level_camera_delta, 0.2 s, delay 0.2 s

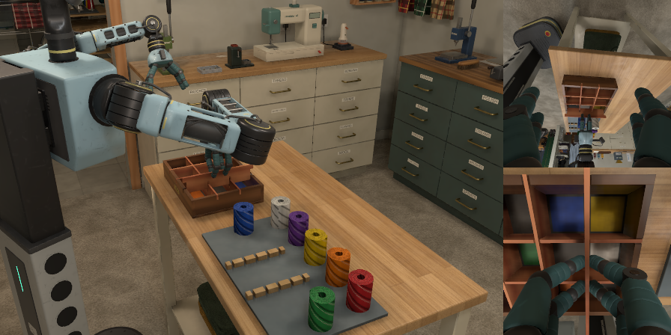R -103 655 1325, -1 100 -1, 43 0 -90, 0, tips 19 -7 130, 19 8 130, -19 7 131, -19 -8 131. L -300 498 1677, 24 88 -42, 86 0 50, 112, tips 19 66 131, 19 -66 131, -19 -66 131, -19 66 131. Base. Camera 748, 0 44 90, 100 0 0

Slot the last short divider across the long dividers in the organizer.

R500531500500500500500t500516492i500474484m500473483r500527484 L500500500 B500500500
